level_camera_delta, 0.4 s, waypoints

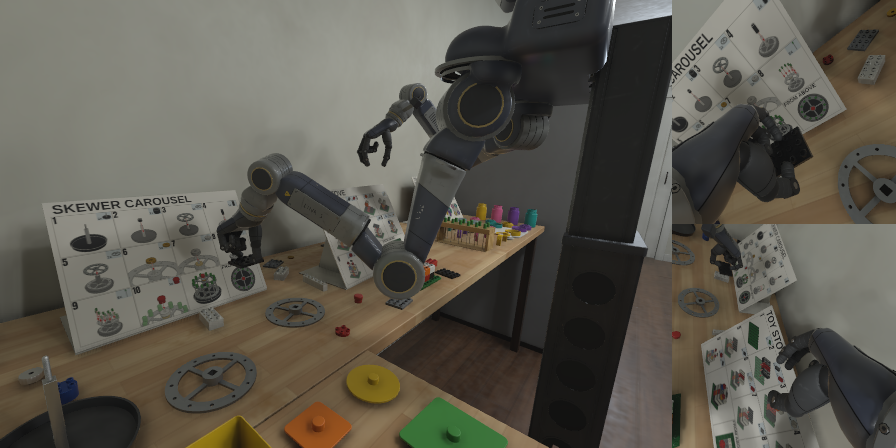R 125 19 1019, 0 100 0, -99 0 -14, 38, tips 15 20 125, 24 73 126, 6 73 126, -10 40 66, -22 39 59. L -201 244 691, 0 100 0, 77 0 -63, 20, tips 16 -23 106, 17 -70 107, 7 -45 65, -10 -41 58, -22 -41 53. Base. Camera 373, 1 21 98, 100 -2 0

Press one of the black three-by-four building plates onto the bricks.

R499500500501500500501t500500500i500500500m500500500r500501499l501500499 L499500500500500500496t500498499i501503499m500500500r500500500l501500500 B472525377
